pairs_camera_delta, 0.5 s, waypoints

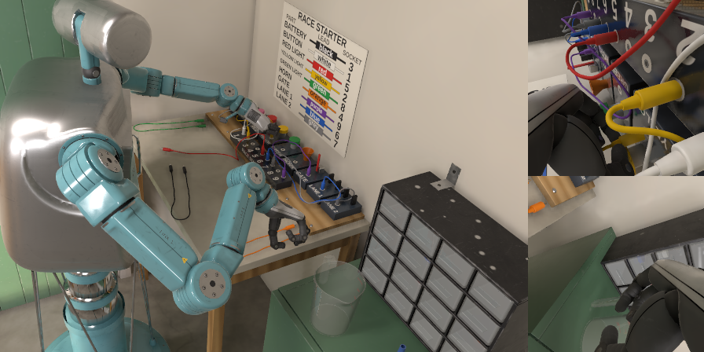R 65 179 1252, 8 97 21, 92 -15 36, 12, tips 18 28 107, 17 66 108, 6 44 75. L 42 -165 1839, 63 24 74, -56 -53 64, 0, tips 18 -35 106, 19 -53 107, 7 -44 72. Base. Camera 994, 9 -81 -58

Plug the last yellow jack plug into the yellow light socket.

R: position x=+0 y=+0 z=+0 grip=+1 thumb thumb_x=+0 thumb_y=-1 thumb_z=+0 index index_x=+0 index_y=+0 index_z=+0 | L: position x=-4 y=+16 z=+8 rotation rx=+0.0 ry=+0.0 rz=+0.2 thumb thumb_x=+2 thumb_y=-13 thumb_z=-7 index index_x=+3 index_y=+12 index_z=-7 middle middle_x=+0 middle_y=+0 middle_z=-5 | base forward=+0 left=+0 turn_left=+0.0
